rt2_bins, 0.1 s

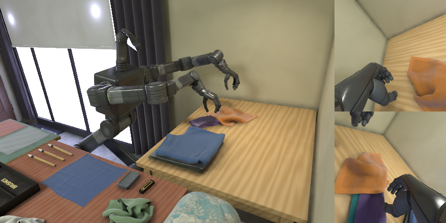R 554 152 872, 6 -6 -100, 98 21 5, 33, tips 15 23 124, 21 71 125, 4 71 126, -12 72 121, -27 74 109. L 610 388 936, -4 -2 -100, -90 -43 5, 30, tips 15 -24 124, 21 -69 125, 4 -69 126, -12 -69 121, -28 -72 110. Base. Camera 916 -1047 1413, -44 81 -40, 89 45 -7

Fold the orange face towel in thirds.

0 135 124 129 125 125 140 169 128 128 128 128 128 128 128 128 128 128 128 128 128 128 128 123 123 128 128 128 131 174 128 128 128 128 128 128 128 128 128 128 128 128 128 128 128 128 128 128
